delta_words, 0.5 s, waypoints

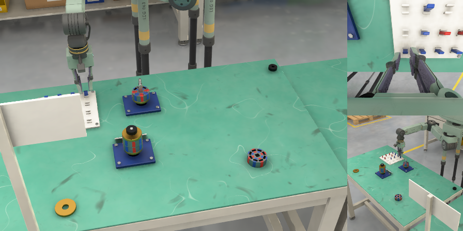R -311 1037 1321, 1 100 0, -98 1 -20, 23. Base. Camera 1088, 0 67 75, 100 0 0

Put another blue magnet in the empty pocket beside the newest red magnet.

R down 9 tipaway 0 close 16 B500500500
